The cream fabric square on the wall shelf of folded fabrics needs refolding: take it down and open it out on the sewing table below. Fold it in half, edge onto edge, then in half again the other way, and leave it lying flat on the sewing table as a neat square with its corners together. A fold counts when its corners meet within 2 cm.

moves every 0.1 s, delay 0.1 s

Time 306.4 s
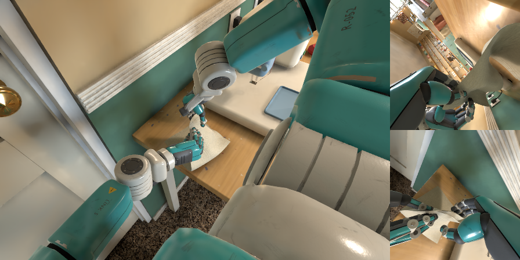C552 R499589327520596480439528574028t510512582i513550583m503550582r492551580l482548572e544516309 L497594318517526595402500518000t509478583i513468582m503468584r491470581l482470573e457566242 E445552

Rl500502500
Rr500499500
R500499498
hold
hold
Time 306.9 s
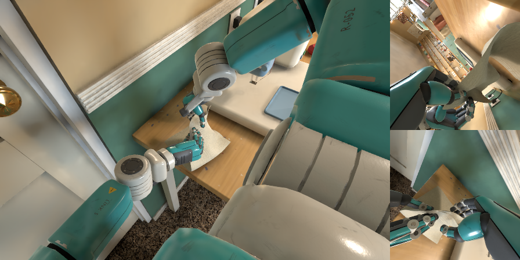C552 R499590327520596480439528574026t510513582i514549583m502549583r492550580l482551572e544517309 L497594318517526595402500518000t509478583i513468582m503468584r491470581l482470573e457566242 E445552

hold
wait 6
R501499499498493502500
R502500500496486504500
R502500501496484505500
R502499501496484505500
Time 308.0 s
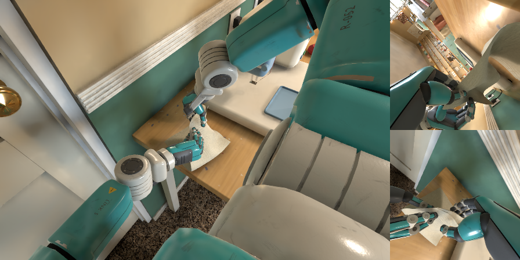C552 R500590327519596479431529567026t510513582i514549583m502549583r492550580l482550572e544516309 L497594318517526595402500518000t509478583i513468582m503468584r491470581l482470573e457566242 E445552

R502499502496485505500
R502500502496485505500
R501502501494489506500r500499501
R501504500491493506500
R502507499489498506500
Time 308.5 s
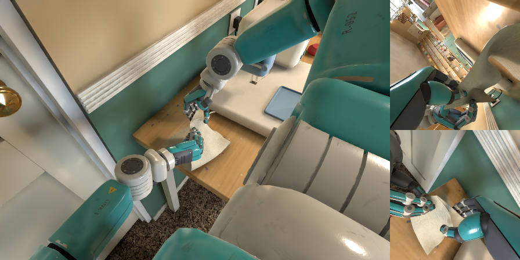C552 R500590329517596476415526546026t510513582i514549583m502549583r492550580l482550572e546519309 L498594318517526595402500518000t509478583i513468582m503468584r491470581l482470573e458566242 E445552

R502509498489501506500
R501506498493502504500r500500499
hold
hold
hold
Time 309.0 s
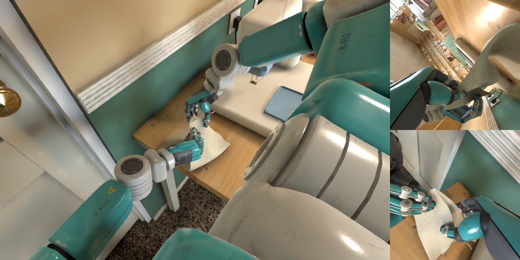C552 R500593329508592462412525541026t510513582i514549583m502549583r492549580l482551572e548526309 L497594318517526595402500518000t509478583i513468582m503469584r491470581l482470573e457566242 E445552

hold
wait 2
Rl500502500
Rl502502500
Rl501506499
Rl501506499
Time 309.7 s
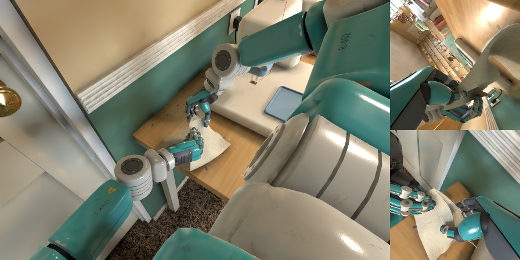C552 R500593329508592462412525541026t510513582i514549583m502549583r492549580l483552572e548526309 L497594318517526595402500518000t509478583i513468582m503469584r491470581l482470573e457566242 E445552

Rl500506499
Rl500504499
Rl500504499
hold
hold
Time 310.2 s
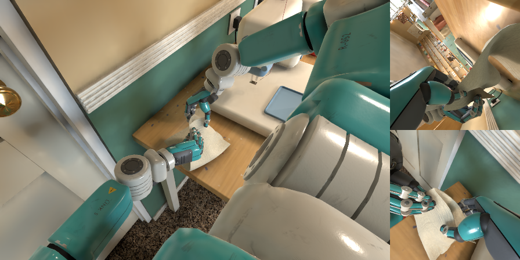C552 R500593329508592462412525541026t510513582i514549583m502549583r492549580l483561570e548526309 L497594318517526595402500518000t509478583i513468582m503469584r491470581l482470573e457566242 E445552

R502500499494501504500l500502500
R503502501488503508500
R504503502488504509500l500502499
R505503503491504507500l500504498
R505504504495503504500l500503499
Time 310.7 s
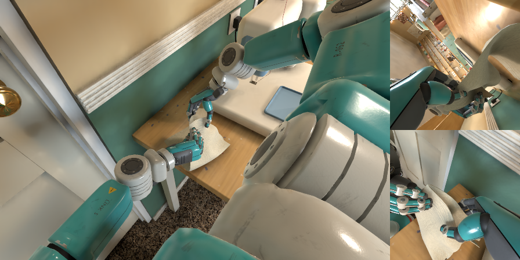C552 R501594330498586449412522541026t510513582i514549583m502549583r492549580l482563570e548530310 L497594318517526595402500518000t509478583i513468582m503469584r491470581l482470573e457566242 E445552

R506505504499503501500l500501500
R507505505500503500500l500501500
R507505505500503500500l499503499
hold
hold
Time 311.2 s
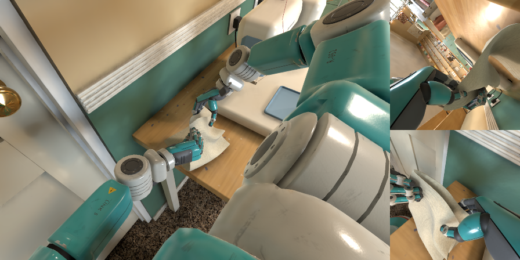C552 R504597333493584446414522546026t510513582i514549583m502549583r492549580l482567568e548533310 L497594318517526595402500518000t509478583i513468582m503469584r491470581l482470573e457566242 E445552

hold
hold
hold
hold
R501500499t500505500i500496500m500495500r500496500l500496502
